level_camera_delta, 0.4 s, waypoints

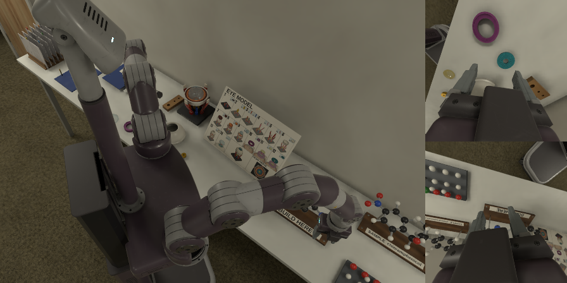R 423 1043 388, 1 100 1, -97 0 24, 52. L -296 1183 1061, 1 100 -1, 22 1 98, 80. Base. Camera 1275, 3 80 60, 100 -4 0

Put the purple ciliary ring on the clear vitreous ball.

R500500500 L421542472500504501500 B500500500
